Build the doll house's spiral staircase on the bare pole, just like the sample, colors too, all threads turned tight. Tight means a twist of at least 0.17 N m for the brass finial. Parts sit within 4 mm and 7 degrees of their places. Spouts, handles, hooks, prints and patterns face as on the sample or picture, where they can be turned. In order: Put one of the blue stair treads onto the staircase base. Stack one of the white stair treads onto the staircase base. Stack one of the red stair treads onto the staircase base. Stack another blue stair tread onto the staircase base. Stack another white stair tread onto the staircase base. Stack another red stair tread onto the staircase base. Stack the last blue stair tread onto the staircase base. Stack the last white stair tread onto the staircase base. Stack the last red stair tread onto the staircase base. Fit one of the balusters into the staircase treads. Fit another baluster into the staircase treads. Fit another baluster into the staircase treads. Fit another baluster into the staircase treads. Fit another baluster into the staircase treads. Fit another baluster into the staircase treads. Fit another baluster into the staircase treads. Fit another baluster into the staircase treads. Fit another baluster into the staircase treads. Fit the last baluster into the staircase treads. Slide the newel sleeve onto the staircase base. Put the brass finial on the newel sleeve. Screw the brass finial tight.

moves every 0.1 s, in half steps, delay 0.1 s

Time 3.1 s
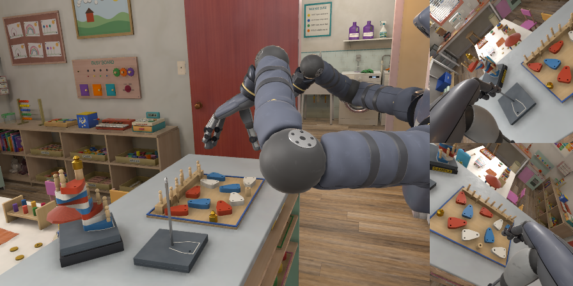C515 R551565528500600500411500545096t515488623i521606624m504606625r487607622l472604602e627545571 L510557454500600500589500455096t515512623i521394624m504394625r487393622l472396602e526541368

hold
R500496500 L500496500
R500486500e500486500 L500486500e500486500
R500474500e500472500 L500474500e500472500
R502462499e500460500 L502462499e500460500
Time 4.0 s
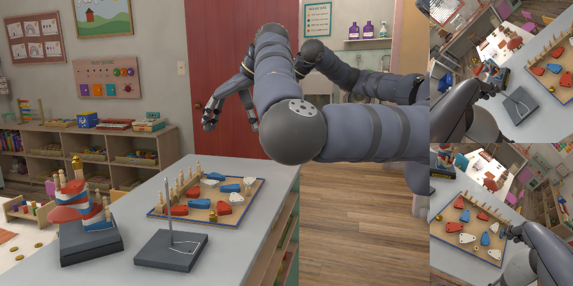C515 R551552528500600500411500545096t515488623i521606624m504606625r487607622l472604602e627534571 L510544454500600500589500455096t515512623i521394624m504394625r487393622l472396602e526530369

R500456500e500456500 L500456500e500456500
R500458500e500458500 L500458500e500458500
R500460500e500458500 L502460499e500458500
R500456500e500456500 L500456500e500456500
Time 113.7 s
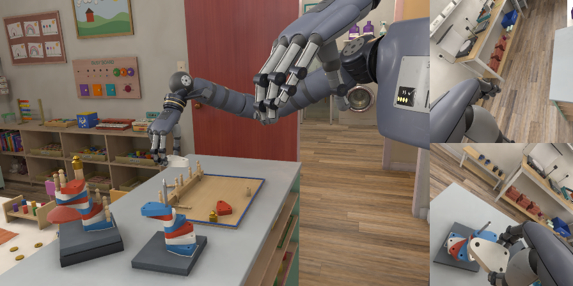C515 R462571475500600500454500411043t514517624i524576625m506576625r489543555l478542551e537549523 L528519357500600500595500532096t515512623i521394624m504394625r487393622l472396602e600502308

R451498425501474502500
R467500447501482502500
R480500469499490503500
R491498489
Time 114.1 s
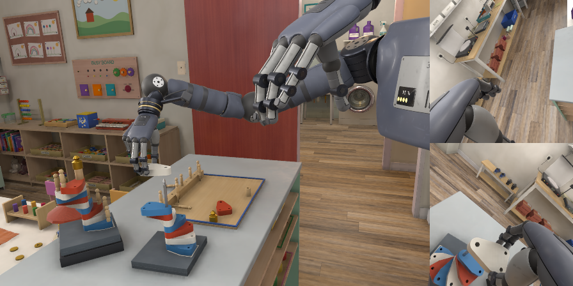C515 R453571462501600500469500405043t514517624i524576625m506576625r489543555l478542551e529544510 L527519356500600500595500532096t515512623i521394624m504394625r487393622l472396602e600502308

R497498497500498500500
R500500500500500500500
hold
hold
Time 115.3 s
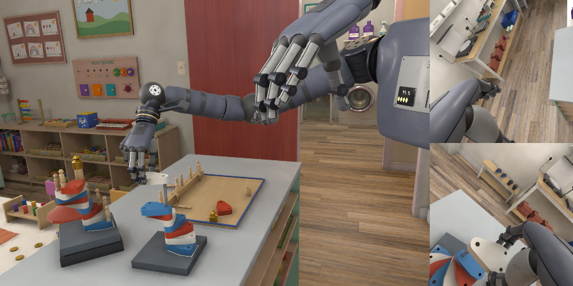C515 R452577460500600500470500405043t515517624i524576625m506576625r489543555l478542551e529545508 L528519357500600500595500532096t515512623i521394624m504394625r487393622l472396602e600503308

R498512501
R498504501
hold
hold
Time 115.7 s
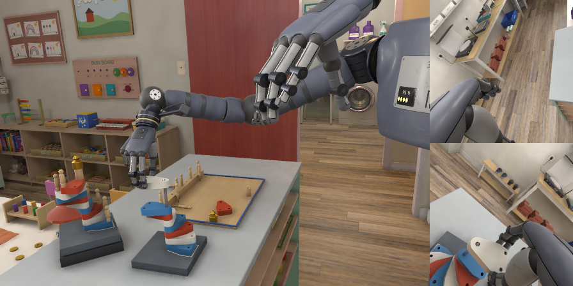C515 R452580460500600500470500405043t515517624i524576625m506575625r489543555l478542551e530546507 L528519357500600500595500532096t515512623i521394624m504394625r487393622l472396602e600503308

R498512501
R500526500
R500548500
R500560500
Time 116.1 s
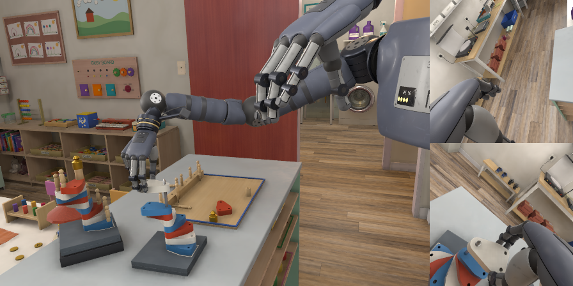C515 R452583460500600500470500405043t515517624i524576625m506575625r489543555l478542551e530547507 L528519357500600500595500532096t515512623i521394624m504394625r487393622l472396602e600503308

R500552500
R500536500t503534490i498482496m500484495
R500520500t501512498i499494499m500494499
R500510500t500499500i500501500m500501500
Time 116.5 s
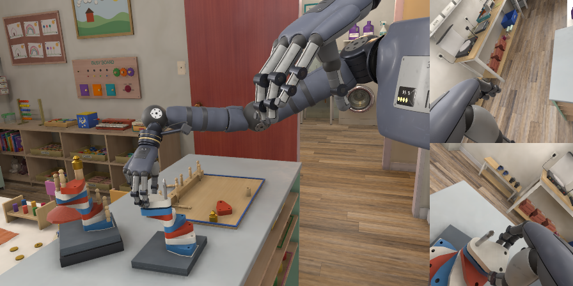C515 R452594460500600500470500405044t515517624i524576625m507576625r489543555l478542551e532551506 L528519357500600500595500532096t515512623i521394624m504394625r487393622l472396602e600503308

Rt500498500i500502500m500502500
Rt500498500i500503500m500503500
Rt500497500i500504500m500504500
Rt500488499i500511500m500511500r500498504l501498502
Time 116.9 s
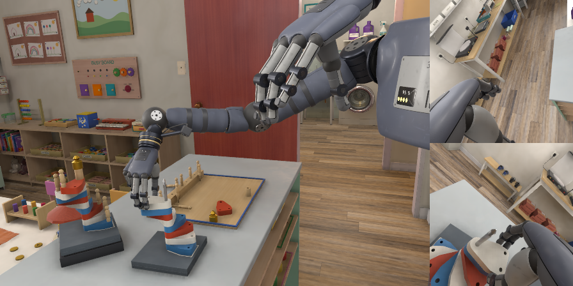C515 R452594460500600500470500405050t515514625i524579625m506579626r489543555l478542551e532551506 L528519357500600500595500532096t515512623i521394624m504394625r487393622l472396602e600503308

R497498497t500491500i500508500m500508500l501497503
R494494492t500495500i499504500r500498507l501498506
R491496489t500501500r500500504
R489498485r500500502l500500503
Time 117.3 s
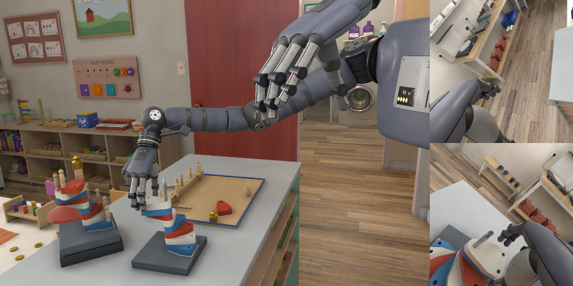C515 R451593459500600500470500405067t515505624i524587625m507587626r490541561l479539556e531550505 L528519357500600500595500532096t515512623i521394624m504394625r487393622l472396602e600503308

R485500480r500500502l500500502
R484500477
R484498478r500500502l501500502
R491498484r500500502
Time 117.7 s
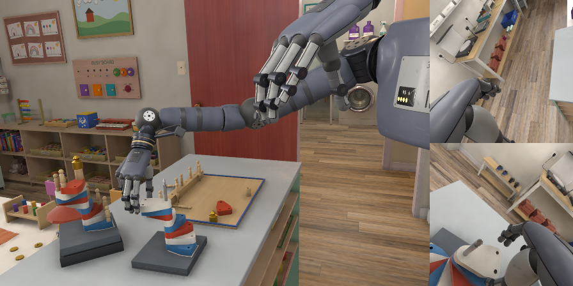C515 R448593455500600500470500405065t515507624i523587625m507587626r490541564l478539558e528547499 L528519357500600500595500532096t515512623i521394624m504394625r487393622l472396602e600503308

R497500493
R499500498r500499501
hold
hold
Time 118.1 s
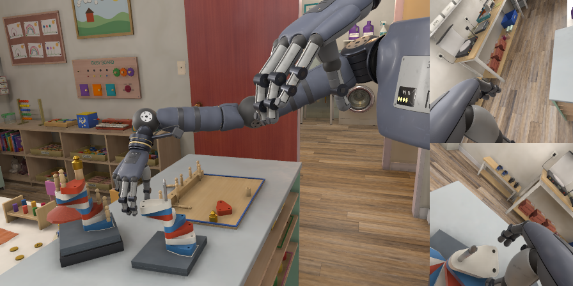C515 R447593453500600500470500405065t515507624i523587625m507587626r490541566l479539559e527545497 L528519357500600500595500532096t515512623i521394624m504394625r487393622l472396602e600503308

R500500496
R501500493
R502500495
hold
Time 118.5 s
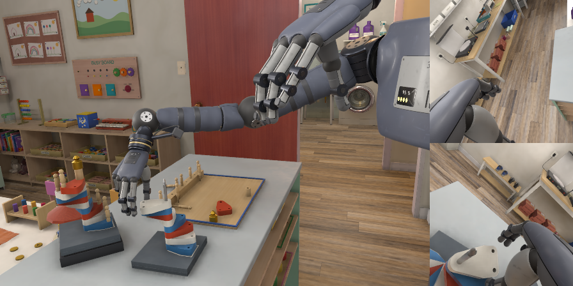C515 R447593453500600500470500405065t515507624i523587625m507587626r490540566l479539559e527546496 L528519357500600500595500532096t515512623i521394624m504394625r487393622l472396602e600503308

R501498502
R500496506t500501500
R505488513500504500500t500506500i500498500m500497499
R515476520500510500500t500502500m500498500
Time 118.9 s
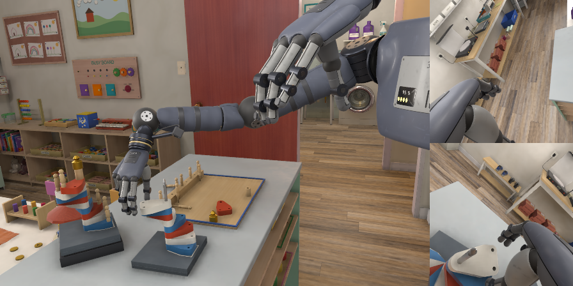C515 R447593453500600500469500405065t515507624i523587625m507587626r490540566l479539559e527546497 L528519357500600500595500532096t515512623i521394624m504394625r487393622l472396602e600503308

R531458532502516504500t500505500i500497500m500497500
R543440545502522506500t500498500i500499500m500500501
R553434554502526506500m500501500
R557436558502530506500i500501500m500501500
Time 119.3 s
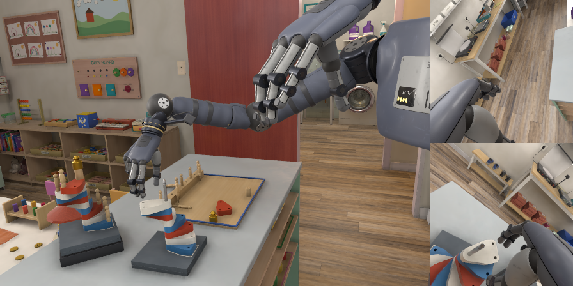C515 R454583461497600501457500410059t515510624i523584625m506585626r490540566l479539559e533551510 L527519357500600500595500532096t515512623i521394624m504394625r487393622l472396602e600503308

R563456560502532506500
R563478562504534505500
R562512565504534505500
R560540564504532505500
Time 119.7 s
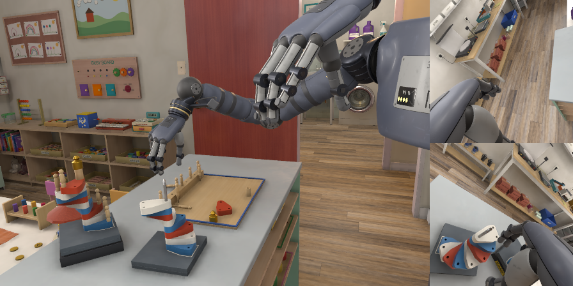C515 R469576477492600506434499425062t515508624i523585625m507585626r490540566l479539559e549555534 L528519357500600500595500532096t515512623i521394624m504394625r487393622l472396602e600503308

R558558560506530504500
R555566557505530502500
R554570555505530502500
R553572554506530504500
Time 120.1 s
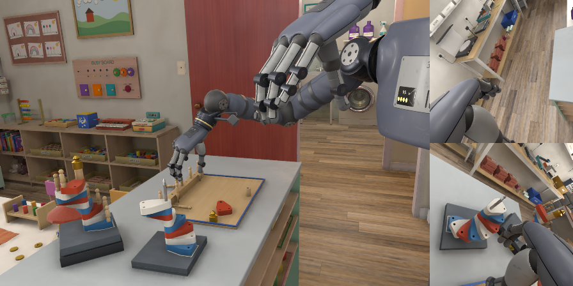C515 R479588488491599511420500440062t515508624i523585625m507585626r490540566l479539559e561557544 L528519357500600500595500532096t515512623i521394624m504394625r487393622l472396602e600503308

R553572554506528504500
R554572555505528502500
R552572556507530501500
R551572554507530501500
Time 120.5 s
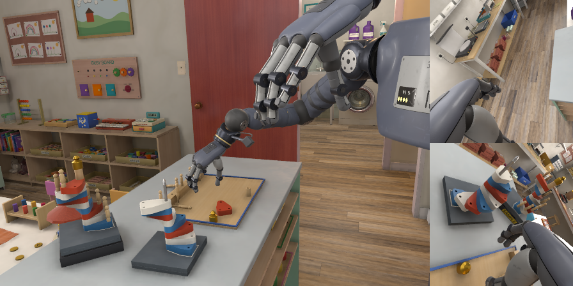C515 R492605502492598518408500461062t515508624i523585625m507585626r490540566l479539559e581559552 L528519357500600500595500532096t515512623i521394624m504394625r487393622l472396602e600503308

R550570551507526501500
R544564547507524501500
R532548534504518500500
R519530520504510500500
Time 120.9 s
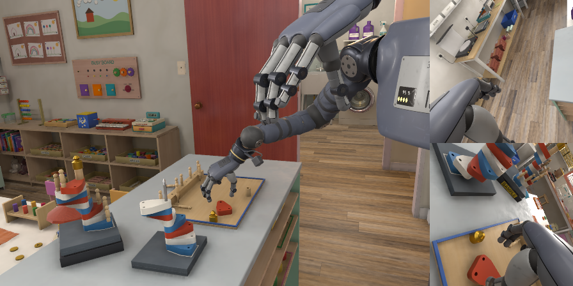C515 R501617511495597522403500477062t515508624i523585625m507585626r490540566l479539559e591562552 L528519357500600500595500532096t515512623i521394624m504394625r487393622l472396602e600503308

R508514508
hold
R500500500
hold
R501502502
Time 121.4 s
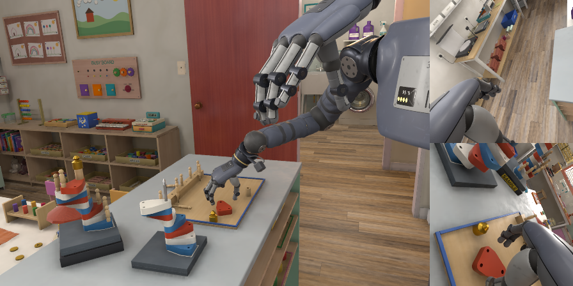C515 R502620512495597524402500479062t515508624i523585625m507585626r490540566l479539559e595564551 L528519357500600500595500532096t515512623i521394624m504394625r487393622l472396602e600503308

R500514500
R500528500500502500500
R500534500
R499532498t500505500i500496500m500496500
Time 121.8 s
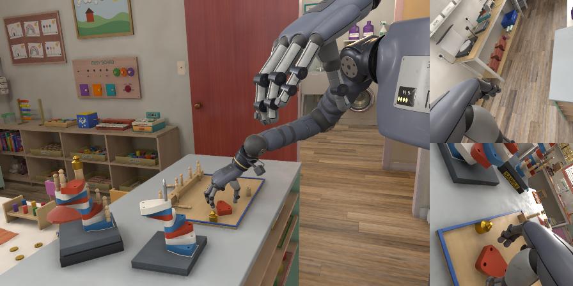C515 R502625513495597524402500480062t515508624i523585625m507585626r490540566l479539559e595566550 L528519357500600500595500532096t515512623i521394624m504394625r487393622l472396602e600503308

R500524500t500513500i500488500m500488500
R500516500m500488500
R502510499t500511500i500488500m500488500
Rt501507499i500498499m500497498
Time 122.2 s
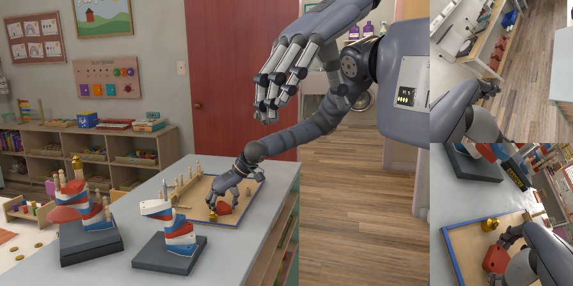C515 R502628512495597524402500480047t514515624i524576626m506577626r490540566l479539559e596568548 L528519357500600500595500532096t515512623i521394624m504394625r487393622l472396602e600502308

R503506501t503525495i499491498m499490496r500500498l500501498
Rt505540487i498483495m499482493r500500497l501500497
R501502502t505543485i498480495m499479493
R500492500t505543484i498478494m500477492r500500497l501500497
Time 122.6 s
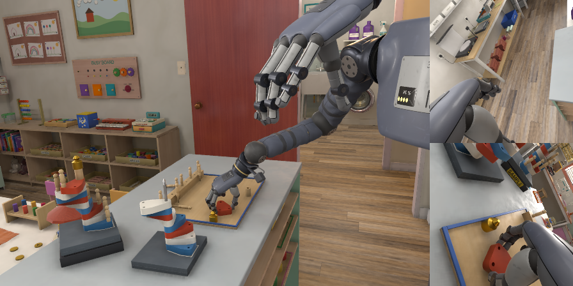C515 R502628512495597524402500480044t514518624i523576625m506577625r490540563l479539557e596568548 L528519357500600500595500532096t515512623i521394624m504394625r487393622l472396602e600503308

R498478496r500500497e491488510
R491452484500502500500l500500498
R481432471500506500500r500501497l500500498
R470422454500510500500
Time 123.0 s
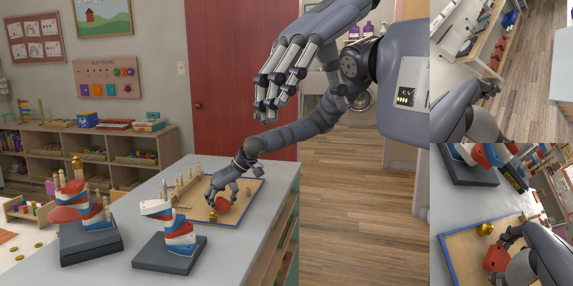C515 R500620509495597524402500482044t515518624i524576625m507577625r490540560l479539554e592567549 L528519357500600500595500532096t515512623i521394624m504394625r487393622l472396602e600503308

R463420439500512500500r500501497l500501498
R459422433500514500500
R456426432500514500500
R456428432500514500500i498477495r500501499l500501499
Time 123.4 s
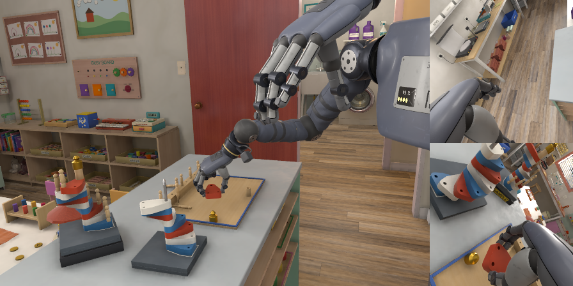C515 R492603496498597524400500492044t515518624i524576625m507577625r490541557l479540552e577572539 L528519357500600500595500532096t515512623i521394624m504394625r487393622l472396602e600503308

R459428433500514500500
R458426431500514500500
R456426432500514500500r500501499l500501499
R456428432500514500500
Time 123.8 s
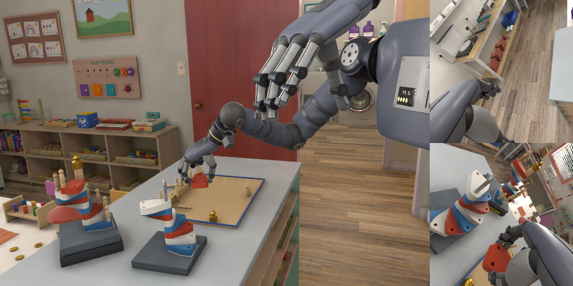C515 R483587481501597524400500503043t515518624i525576626m507577625r490542557l478541551e558573522 L528519357500600500595500532096t515512623i521394624m504394625r487393622l472396602e600503308

R458428431500514500500
R457428429500514500500
R454432428501516502500
R452444423501516502500
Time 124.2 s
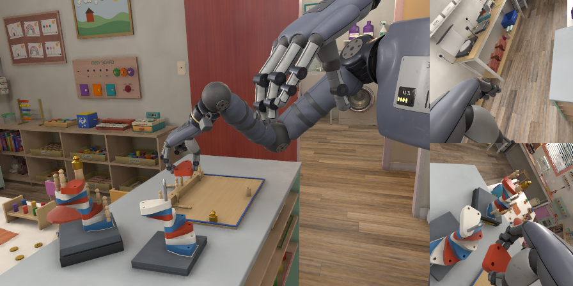C515 R473572466503597524401500514043t515518624i525576626m507577625r490543556l478542551e542566503 L528519357500600500595500532096t515512623i521394624m504394625r487393622l472396602e600503308

R450458419500516500500
R450484419500516500500t506543484i497477494m498477493
R454506428501516502500
R467520447499512503500
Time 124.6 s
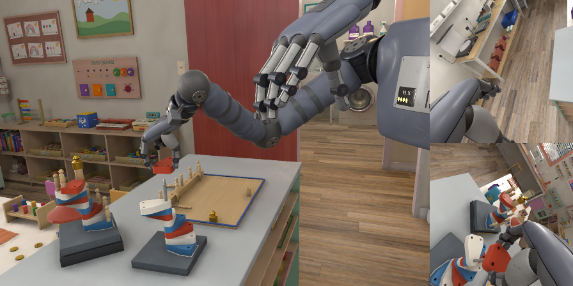C515 R463568449507597524403500526043t516518624i524576626m506577625r490543556l478542551e533557483 L528519357500600500595500532096t515512623i521394624m504394625r487393622l472396602e600503308

R480522467499506503500
R490516487
hold
hold
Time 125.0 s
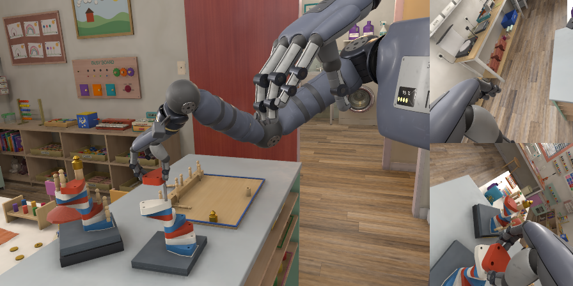C515 R460571445506597524404499528043t516518624i524576625m506576625r490543556l478542551e533556479 L528519357500600500595500532096t515512623i521394624m504394625r487393622l472396602e600503308

hold
R502508499506496498500t503542484m500478493
R504516498509490496500
R504520498507492497500
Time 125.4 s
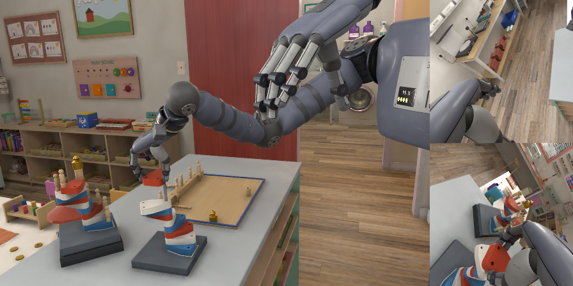C515 R460573445507596527403500525044t516518624i524576625m506576626r490543556l478542551e533556479 L528519357500600500595500532096t515512623i521394624m504394625r487393622l472396602e600503308

R503520501
R501518502
R500518500
R500520500
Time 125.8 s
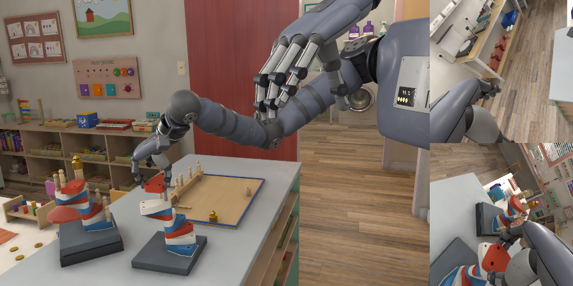C515 R460576445507596529403500524043t516518624i524576626m507576626r490543556l478542551e534557479 L528519357500600500595500532096t515512623i521394624m504394625r487393622l472396602e600503308

R499522503
R498512501
R500504500t502542485i497478495m499479493
hold
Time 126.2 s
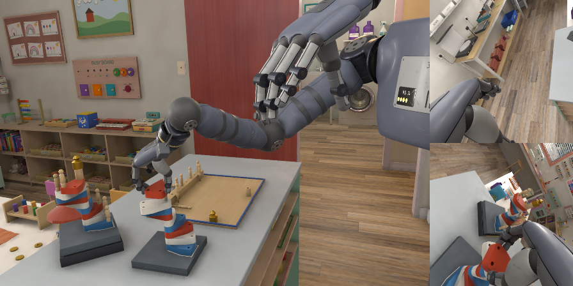C515 R460580445507596529403500524044t516518624i524576626m506576626r490543556l478542551e535559479 L528519357500600500595500532096t515512623i521394624m504394625r487393622l472396602e600503308

hold
R496502502500504500500
R495506504500512500500
R490512507500522500500
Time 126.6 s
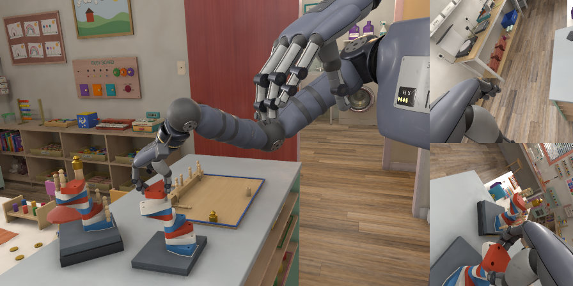C515 R460580445508596528404500526044t516518624i523576626m506576626r490543556l478542551e535559479 L528519357500600500595500532096t515512623i521394624m504394625r487393622l472396602e600503308

R486520508500530500500
R488518507500530500500
R490514507500524500500
R492512508500520500500
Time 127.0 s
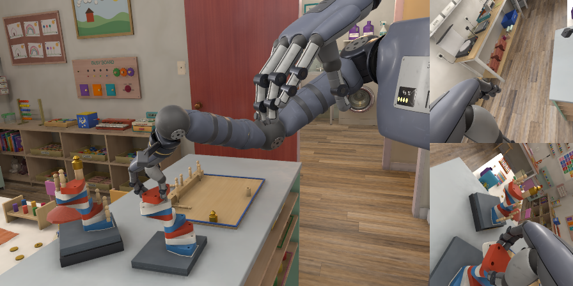C515 R458584446514596526412500547044t516518624i523576626m506576626r490543556l478542551e534555473 L528519357500600500595500532096t515512623i521394624m504394625r487393622l472396602e600503308

R492512508500520500500
R491516508502526499500t501541485i499478494
R489520511502532499500
R491516510500526500500
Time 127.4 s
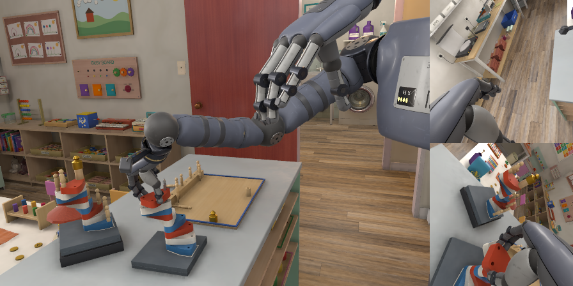C515 R456587447519595523422500563044t516517624i524576625m506576626r490543556l478542551e532550467 L528519357500600500595500532096t515512623i521394624m504394625r487393622l472396602e600503308

R495510509500516500500t500532491i498484497m500484495
R498506505501508502500t500512498i499495499m500494499
R500506504t500499500i500501500m500501500
R501504502500500500500t500498500i500503500m499502500
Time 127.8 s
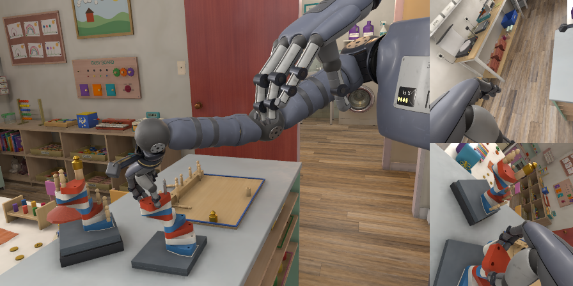C515 R455589448521596521428500569045t515516624i524576625m507577626r490543556l478542551e531547465 L528519357500600500595500532096t515512623i521394624m504394625r487393622l472396602e600503308

Rt500498500i500503500m500503500
Rt500497500i500504500m500504500
Rt500490500i500510500m500510500r500500503l501498504
R500500500t499493500i500507500m500507500r500499504l500499503
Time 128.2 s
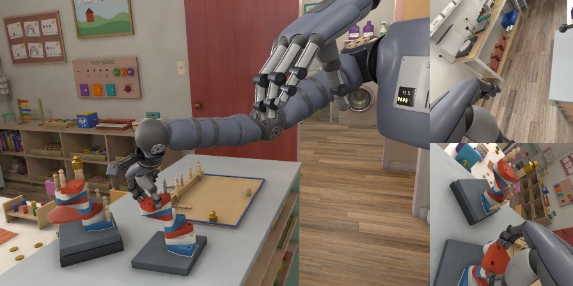C515 R455589448521595521428500569053t516513624i524580625m506581626r490543556l478542551e531547465 L528519357500600500595500532096t515512623i521394624m504394625r487393622l472396602e600503308

Rt499496500i500503500m500503500r500498507l501498506
R500498500t499501500r500499504l500499503
R500488500t500501500m500499499r499500503l500500503
R502476504t500501500r500500502l500500502
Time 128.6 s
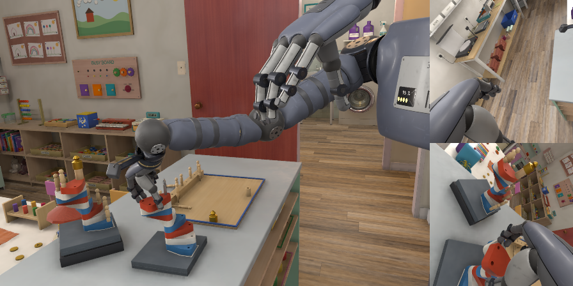C515 R455589448521595521428500569063t515508624i524586626m506586626r490541563l478540557e531547465 L528519357500600500595500532096t515512623i521394624m504394625r487393622l472396602e600503308

R503454516498498501500r500499503
R503436533497496503500t500504500i500496500m500496500l501499502e488506549
R504426555497494503500t500512500i500488500m500488500e490510563
R506426571495494504500m500488500e492512569
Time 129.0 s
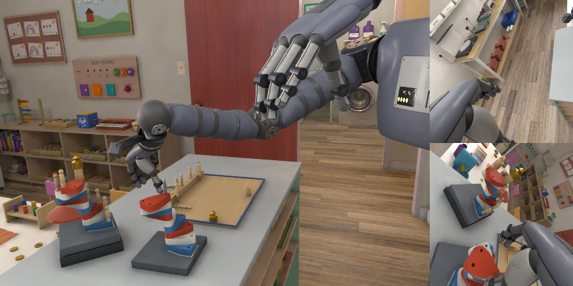C515 R455576455518596520426500567054t515512625i524581626m506581625r490540566l479539559e530548474 L528519357500600500595500532096t515512623i521394624m504394625r487393622l472396602e600503308

R506432582493494505500t500511500i500488500m500488500
R508446590493492505500t500510500i500488500m500489500
R508472596493490505500t500510500i500494500m500495500
R508498601493490505500t500503500i500495500m500495500
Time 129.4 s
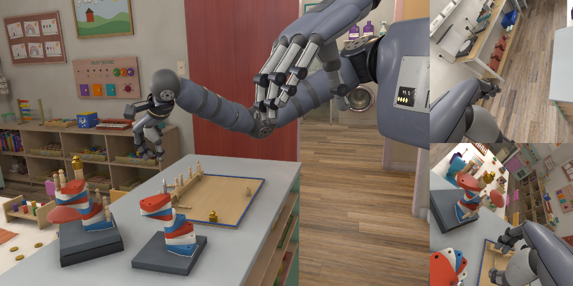C515 R457565471514598517423500563029t515524625i524567626m506568625r490540566l479539559e530551486 L528519357500600500595500532096t515512623i521394624m504394625r487393622l472396602e600503308

R507524599493492505500t500504500
R507546595493492505500t500503499i499496499
R507560588493492505500t500503500i500499500
R507564584493492505500t500501500
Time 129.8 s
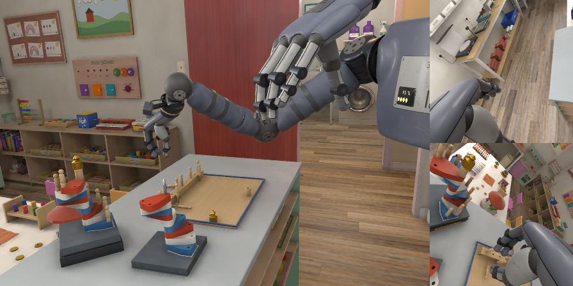C515 R458572492509599513419500558020t515529624i524563625m506564625r490540566l479539559e536559504 L528519357500600500595500532096t515512623i521394624m504394625r487393622l472396602e600503308

R506566582493492505500i500501500e551528570
R506566582493492505500
R506566582493492505500
R506568582493492503500
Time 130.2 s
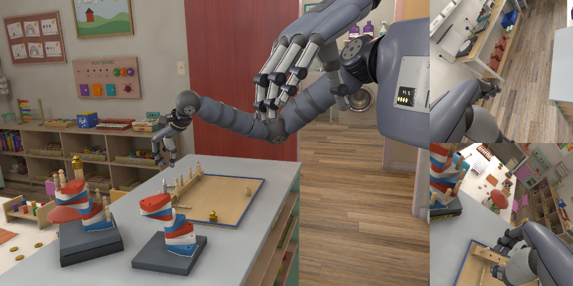C515 R459588511504600507415500552020t515529625i524564625m506564625r490540566l479539559e550566521 L528519357500600500595500532096t515512623i521394624m504394625r487393622l472396602e600503308

R507568584493492503500
R506566582493492505500
R506564580493494505500
R505560574493494505500
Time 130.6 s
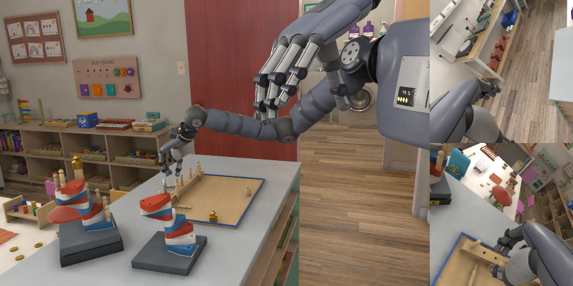C515 R460601527502600503412500548020t515529625i524564625m506564625r490540566l479539559e558568529 L528519357500600500595500532096t515512623i521394624m504394625r487393622l472396602e600503308

R504544557
R504530535499496503500
R502514514
hold
